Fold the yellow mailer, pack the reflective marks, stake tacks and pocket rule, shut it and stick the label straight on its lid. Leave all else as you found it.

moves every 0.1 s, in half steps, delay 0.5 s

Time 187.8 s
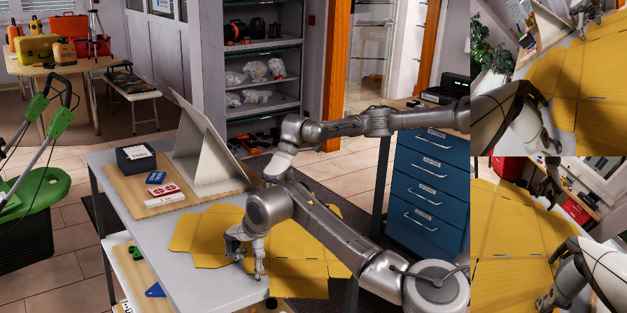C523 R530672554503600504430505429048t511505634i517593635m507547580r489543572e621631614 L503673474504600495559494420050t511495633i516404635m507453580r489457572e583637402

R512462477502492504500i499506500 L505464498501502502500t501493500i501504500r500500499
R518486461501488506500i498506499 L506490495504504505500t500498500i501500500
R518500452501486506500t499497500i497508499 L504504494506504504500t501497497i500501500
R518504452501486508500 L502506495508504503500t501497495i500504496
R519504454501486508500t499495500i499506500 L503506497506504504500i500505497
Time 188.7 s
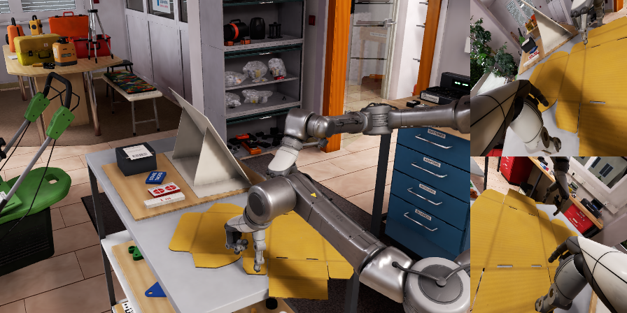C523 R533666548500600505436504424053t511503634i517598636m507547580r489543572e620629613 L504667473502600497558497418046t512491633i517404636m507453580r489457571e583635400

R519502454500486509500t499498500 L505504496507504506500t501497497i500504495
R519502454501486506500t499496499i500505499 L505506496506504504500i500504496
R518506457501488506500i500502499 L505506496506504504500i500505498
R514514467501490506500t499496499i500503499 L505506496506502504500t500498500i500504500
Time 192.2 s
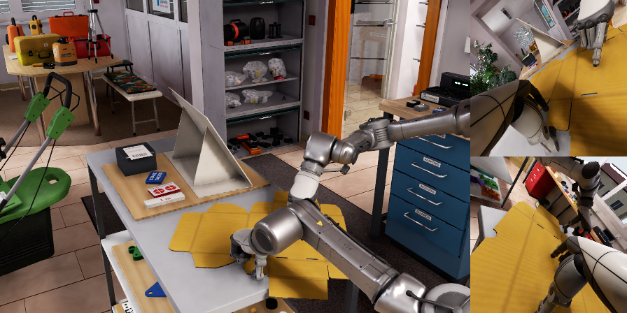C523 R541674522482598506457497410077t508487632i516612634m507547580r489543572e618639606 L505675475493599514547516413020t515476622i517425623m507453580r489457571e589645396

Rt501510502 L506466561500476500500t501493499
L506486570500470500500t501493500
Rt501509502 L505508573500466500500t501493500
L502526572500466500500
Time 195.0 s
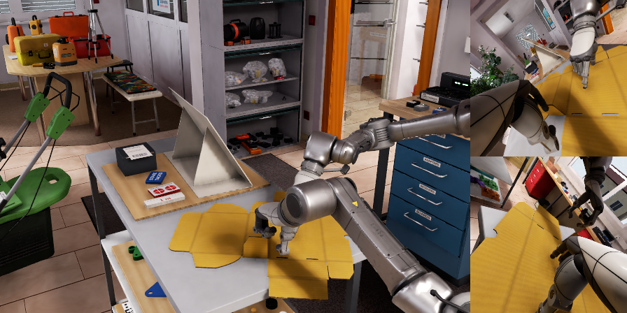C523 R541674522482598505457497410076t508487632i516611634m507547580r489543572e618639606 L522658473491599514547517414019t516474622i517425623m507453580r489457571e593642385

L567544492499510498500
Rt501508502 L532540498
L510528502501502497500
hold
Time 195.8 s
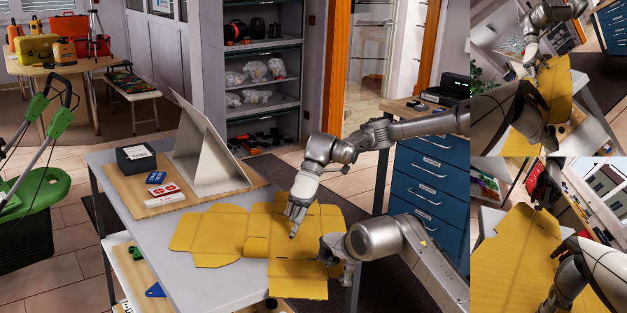C523 R541674522482598505457497410076t508487632i516611634m507547580r489543572e618639606 L556674466494599515532516407019t516474622i517425623m507453580r489457571e615652367

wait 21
L502500519
L504500533
L504498527498500501500
L502496510
Rt501508502 L502490505t501496500
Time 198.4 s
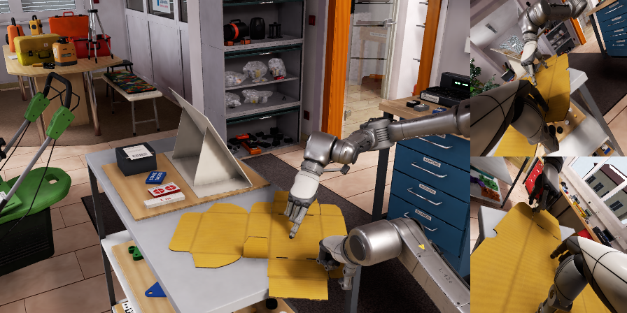C523 R541674522482598505457497410076t508486632i516610634m507547580r489543572e618639606 L556676466495599515532516407019t516474622i517425623m507453580r489457571e615652367

L502480505t501495500
L502460514t501494499
L503444525t501493499
L504444542
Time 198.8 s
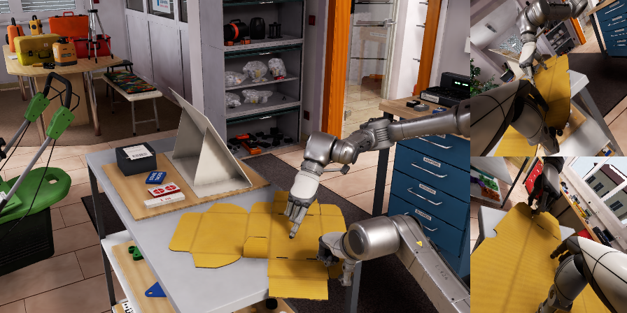C523 R541674522482598505457497410076t508486631i516610634m507547580r489543572e618639606 L557676470495599515532516406022t515477622i517425623m507453580r489457571e613654370

L506454557t502491498
L508472567t502489498
L510494575t502488499
L507514574
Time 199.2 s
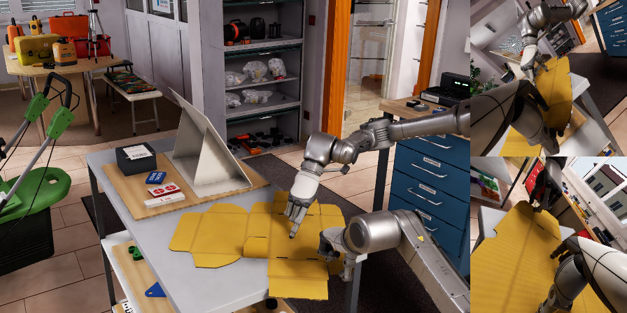C523 R541674522482598505458497410076t508486631i516610635m507547580r489543572e618640606 L557671471495599515532515406023t515478623i517425623m507453580r489457571e611652370

L504528571
L504538562t499503503
L505542555t499504503
L506544541t499505502
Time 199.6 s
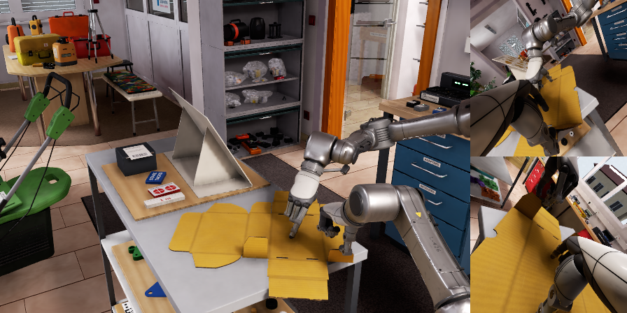C523 R541674522482598505458497409076t508486631i516610635m507547580r489543572e618640606 L558660480495599514532515406020t516475620i517425623m507453580r489457571e602648377

L505542531t499505501
L503526516
L501506502t500503500
L498476486t500503500
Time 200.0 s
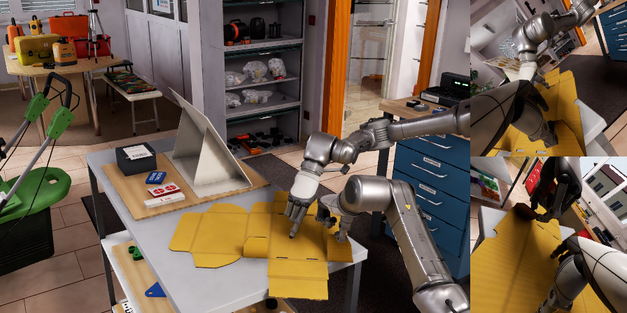C523 R541674522482598505457497410076t508486631i516610634m507547580r489543572e618639606 L560665495495599514532515406011t517467621i517425623m507453580r489457571e598653389

L497454469
L494450454
L494460443
L491472438t500499499
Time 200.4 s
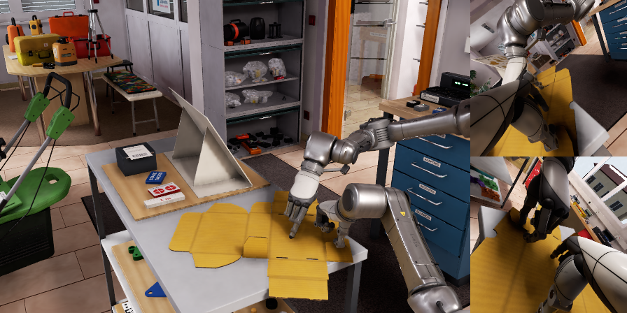C523 R541674522482598505457497410076t508486631i516610634m507547580r489543572e618639606 L560673502495599514532515406017t516472623i517425623m507453580r489457571e599659395

L492480433
L492482433e524480447
L486480436499502498500
L462484440499510498500
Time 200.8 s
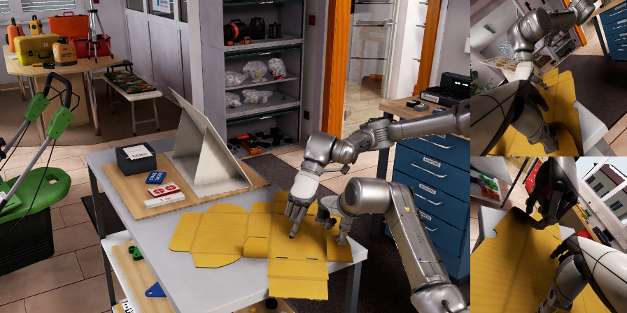C523 R541674522482598505457497410076t508486631i516610634m507547580r489543572e618639606 L560665495494599515532516407019t516474623i517425623m507453580r489457571e598654389

L434492447499520498500
L427510445499524498500
Ri503488503 L433526440500526500500
L444540435500524500500
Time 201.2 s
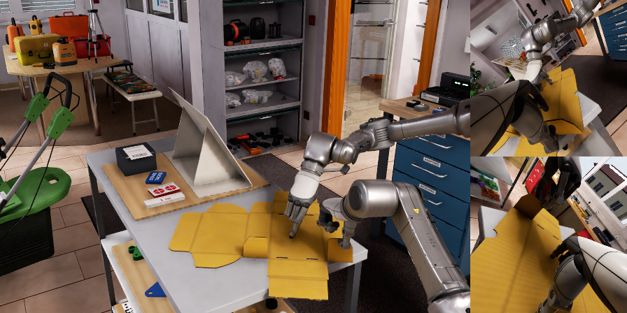C523 R541674522482598505457497410076t508486631i516610634m507547580r489543572e618639606 L558660481494599515532516407018t516474622i517425623m507453580r489457571e602648377

L450548435500524500500
L456552437497522499500
L462550445498520501500
L477544469498512501500
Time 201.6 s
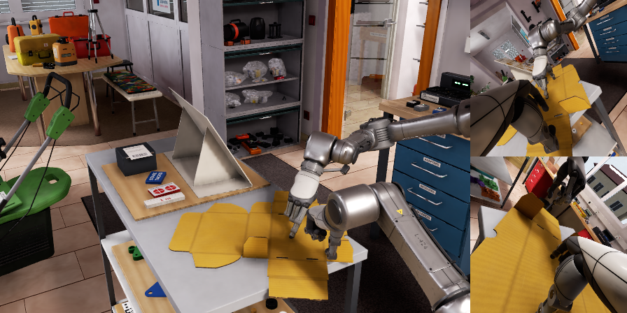C523 R541674522482598505457497410076t508486631i516610634m507547580r489543572e618639606 L547659469497599515520516403018t516473622i517425623m507453580r489457571e602641372

L491534491
L498518501498502501500
hold
hold
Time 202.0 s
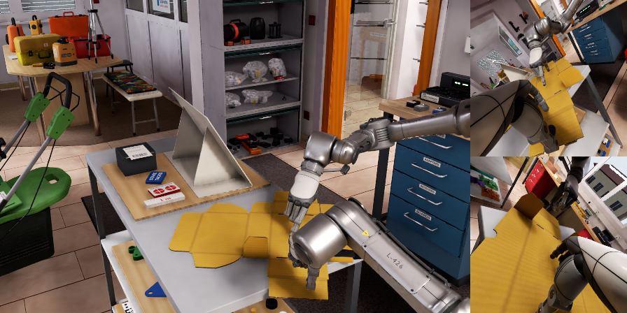C523 R541674522482598505457497410076t508486631i517610635m507547580r489543572e618640606 L536669455501599516503516401018t516473622i517425623m507453580r489457571e602640372

L501500502
hold
hold
hold
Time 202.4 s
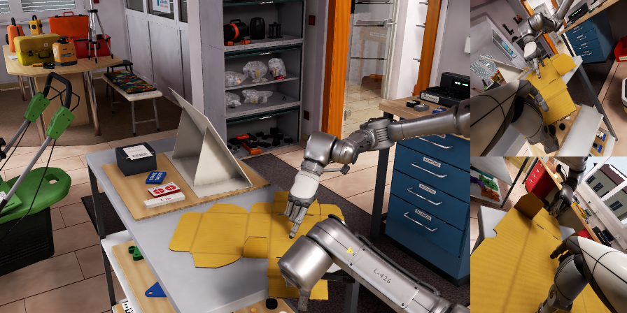C523 R541674522482598505457497410076t508486631i517610635m507547580r489543572e618640606 L533676450501599516497516401018t516473622i517425623m507453580r489457571e602642373

hold
hold
hold
hold
hold
hold
hold
Ri502488503
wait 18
L501500506
L503500521
L504500533
Ri502488503 L503498525499498498500
L501494511
L501488506t501496500
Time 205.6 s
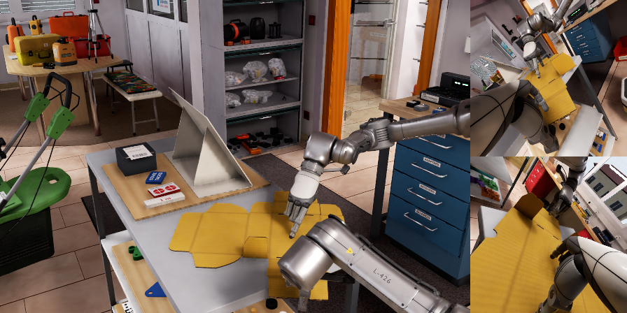C523 R541674522482598505457497410076t508486631i516610635m507547580r489543572e618639606 L533676450501599516497516401018t516473622i517425623m507453580r489457571e602642373

L501480508t501495500
L501466513503502501500t501494499
L503454516504502500500t501492499
L502454523504500500500
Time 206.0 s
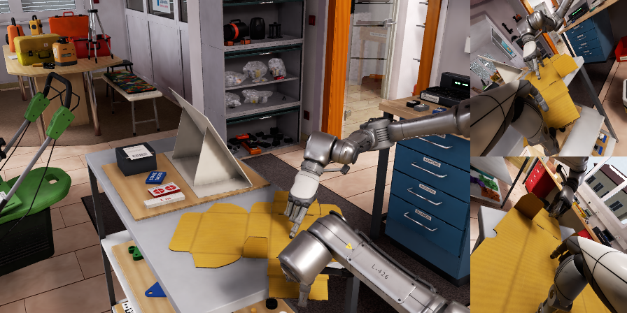C523 R541674522482598505457497410076t508486631i516610635m507547580r489543572e618639606 L534676454502599515498515401022t515477622i517425623m507453580r489457571e600642375

L503460531504500500500t501496499i500501500
L504466538504500500500t501492498i501505499m500500499
L503474540505500498500t501492498m500500498r500500498
Ri503488503 L505484540t501492499m500500497
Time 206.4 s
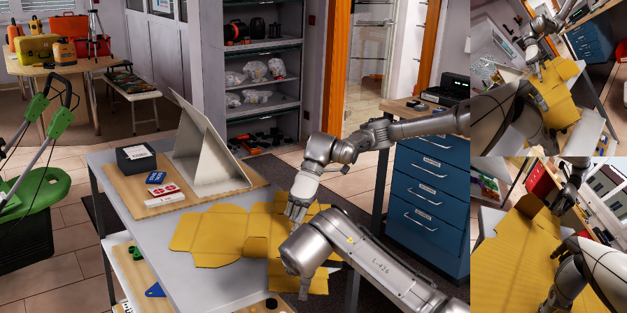C523 R541674522482598505458497410076t508486631i516610635m507547580r489543572e618640606 L534670455502599516497516401024t515479623i517425623m507453580r489457571e600641375

L505496535504500500500t501492499i500502499r500500497
L504512524t501492500i500503499m500500498r500499498
L503528512502500499500t500493500i500503499m500500498r500499498
L503540503491500500500t500494501i501504499m500500498
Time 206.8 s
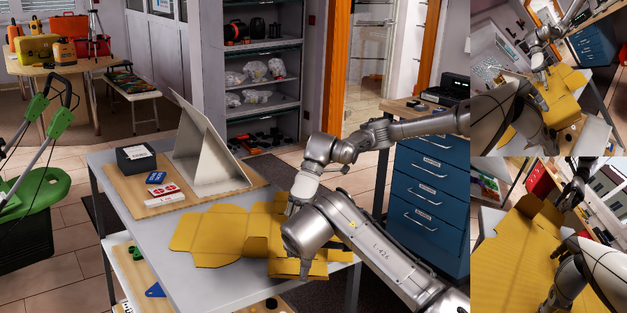C523 R541674522482598505458497409076t508486631i516610635m507547580r489543572e618640606 L535662460502598519498519402023t515479622i518428623m507453580r489457571e597638376

L505546498480500500500t500496502i501505499m500500498r500500498
L506542499482500499500t499500503i501506499
L505536502t498502504i501507499
Lt500495500i501507499
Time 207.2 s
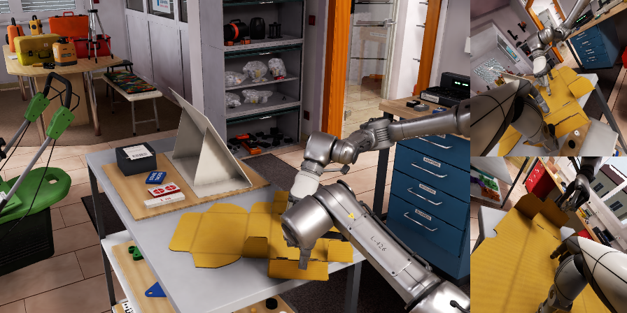C523 R541674522482598505458497410076t508486631i516610635m507547580r489543572e618639606 L535660465501598520498521402012t517470619i518431622m507453577r489456568e596638379

Lt500493499i501507499
Lt500492498i501506498m500500499
Lt500492498i501506498
Lt500491498i501507498
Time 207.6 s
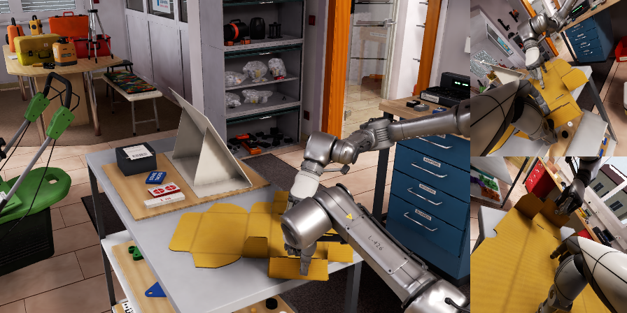C523 R541674522482598505457497410076t508486632i517610635m507547580r489543572e618640606 L535667465502599510498510401002t518464620i519437621m507453574r489456566e595638380

Lt500491497i501508497r500499499
Lt500489497i501509496
Lt501487496i502510495m500499499
Lt501487495i502511494r500500499
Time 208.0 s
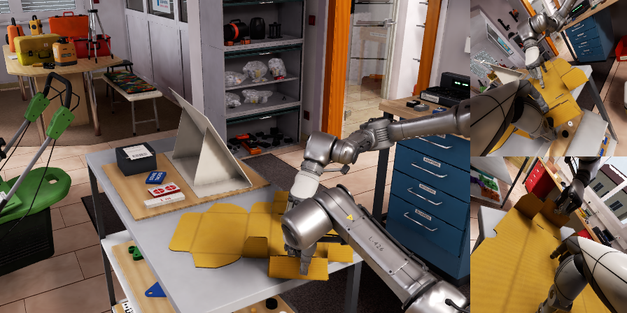C523 R541674522482598505457497410076t508486631i517610635m507547580r489543572e618640606 L535667464501599511498511401000t518459620i520444620m507453574r489456566e595639379

Lt501486494i501512493
Lt501484494i497513493m500500499
Lt502484494i500514492r500500499
Ri502488503 Lt502483493
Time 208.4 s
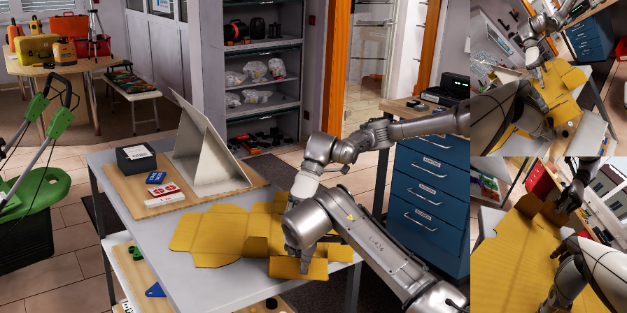C523 R541674522482598505457497410076t508486632i517610635m507547580r489543572e618640606 L535667464501599511498511401000t518459621i520444621m507453573r489455565e595639379

Lt502482492i502515490m500500499
Lt502481492
Lt502481491i503516489
Lt502480491i503517489m500500499r500499499
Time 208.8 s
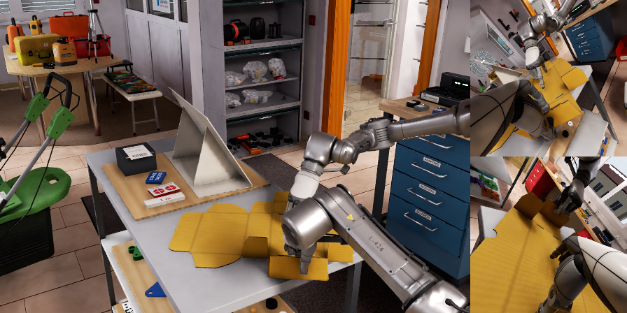C523 R541674522482598505457497410076t508486631i517610635m507547580r489543572e618640606 L535667464501599511498511401000t518458621i521445622m507452572r489455564e595638379

Lt502479490i503517488
Lt503478490i504518488
Lt503478489i504519487r500500499
Lt503477489m500500499
Lt503476488i505520486
Lt503476488m500499499
Lt503475488i505521485
Lt503474487i505521484r500499499
Lt503473487i505522484m500500499
Lt503473486
Lt503474486
Lt503474486i505522483
Lt503474486
Lt503474486
Lt503474486
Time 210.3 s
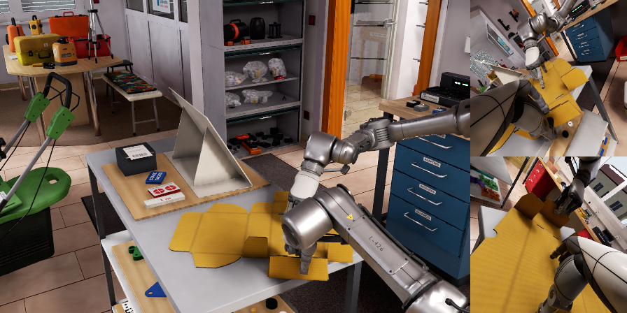C523 R541674522482598505457497410076t508486631i516610635m507547580r489543572e618639606 L535667464501599511498511401000t518458621i520445622m507451568r489453561e595638379

L501498502t503474486
L498494501t503474486
L499484503498502501500t503474486
L501472506496500502500t503474486
L500462515492500501500t503474486
L502458523486500502500t503474486
L503458536477500502500t503474486
L503458545469500503500t503474486
L504462551470500503500t503474486
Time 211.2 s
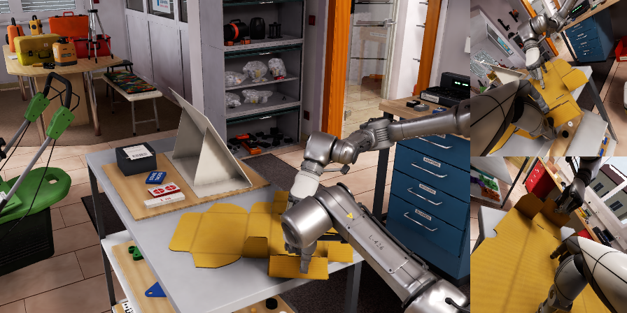C523 R541674522482598505457497410076t508486631i516610635m507547580r489543572e618639606 L535665464501599510497510401000t518458621i520445622m507452568r489453561e595638379

L504470553481500502500t503474486
L503482530498500501500t503474486
L498496495513500500500t503474487
L495508469523500498500t503474487
